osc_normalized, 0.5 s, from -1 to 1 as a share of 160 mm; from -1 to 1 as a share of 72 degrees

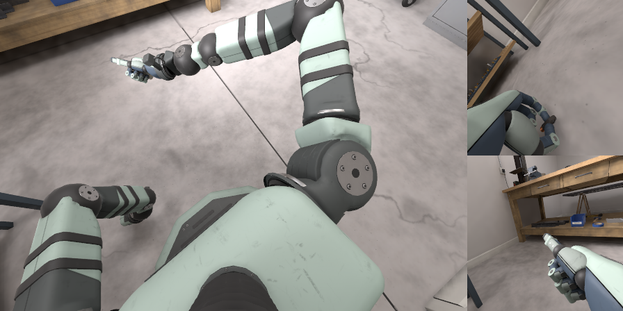R 596 -64 457, 9 86 -51, 100 -6 7, 0, tips 55 80 67, 19 34 50, 5 31 48, -10 29 45. L 426 227 28, 1 0 -100, -46 -89 0, 0, tips 15 -29 90, 17 -46 92, 5 -38 53, -8 -35 48. Base. Head -40 66. Camera 99 -39 853, 31 -26 -91, -64 -76 0

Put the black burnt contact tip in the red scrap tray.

[0.000, 0.000, 0.000, 0.000, 0.000, 0.000, 1.00, 0.000, 0.000, 0.000, 0.000, 0.000, 0.000, 0.000, 0.000, 0.000, 0.000, 0.000, 0.000, -0.001, -0.001, 0.087, 0.000, 0.000, 0.000, 1.00, 0.000, 0.000, 0.000, 0.000, 0.000, 0.000, 0.000, 0.000, 0.000, -0.006, -0.007, -0.007, 0.000, 0.000, 0.000, 0.000, 0.000]
